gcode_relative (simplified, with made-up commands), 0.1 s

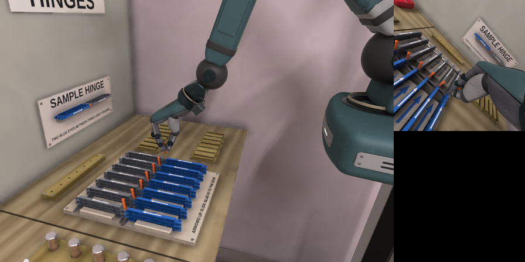R 531 87 79, 0 0 -100, 99 15 0, 0, tips 15 39 124, 23 49 125, 6 51 125. Base. Camera 215 647 414, 34 -85 -41, -92 -39 4

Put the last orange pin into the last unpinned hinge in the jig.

G91 G1 X0.0 Y0.2 Z-5.1 A0.0 B0.0 C0.0 S0.5
